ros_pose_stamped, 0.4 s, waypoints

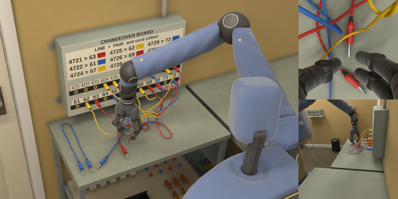R 791 -9 58, 0 1 -100, -79 -62 -1, 20, tips 0 -22 177, 15 20 178, -15 21 178. Base. Camera -484 616 1312, 69 -40 -60, -48 -88 3
pose: {position: {x: 0.7915, y: -0.0085, z: 0.0576}, orientation: {x: -0.899, y: 0.437, z: 0.000, w: 0.005}}
gripper: {position: 0.0203}
thumb: {thumb_x: 0.0000, thumb_y: -0.0223, thumb_z: 0.1766}
index: {index_x: 0.0152, index_y: 0.0203, index_z: 0.1778}
middle: {middle_x: -0.0152, middle_y: 0.0207, middle_z: 0.1779}
base: {forward: 0.0000, left: 0.0000, turn_left: 0.000}

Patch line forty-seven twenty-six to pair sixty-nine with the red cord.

pose: {position: {x: 0.7911, y: -0.0085, z: 0.0242}, orientation: {x: -0.900, y: 0.435, z: -0.003, w: 0.009}}
thumb: {thumb_x: 0.0000, thumb_y: -0.0217, thumb_z: 0.1766}
index: {index_x: 0.0152, index_y: 0.0202, index_z: 0.1778}
middle: {middle_x: -0.0152, middle_y: 0.0206, middle_z: 0.1779}
base: {forward: 0.0000, left: -0.0001, turn_left: 0.000}
